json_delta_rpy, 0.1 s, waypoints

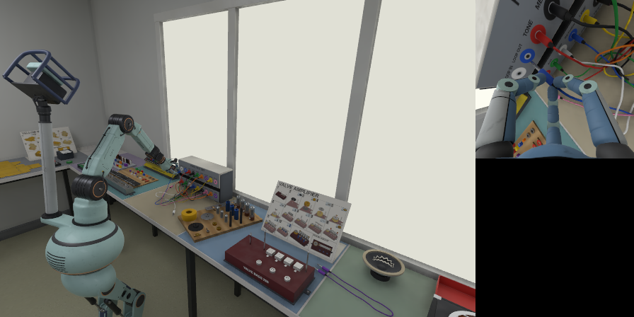R 641 -46 156, 59 -29 -75, -73 20 -65, 12, tips 0 -25 146, 9 1 143, -9 1 143. Base. Camera -872 -1080 857, 89 33 -31, 35 -94 2

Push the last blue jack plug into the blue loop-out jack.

{"arm": {"position": {"x": 9.5, "y": -3.3, "z": -2.5}, "grip": 0.00, "thumb": {"thumb_x": 0.0, "thumb_y": -0.2, "thumb_z": 0.0}, "index": {"index_x": -12.4, "index_y": -1.0, "index_z": -6.1}, "middle": {"middle_x": 12.6, "middle_y": -1.2, "middle_z": -6.1}}, "base": {"forward": 0.4, "left": -0.1, "turn_left": 0.0}}
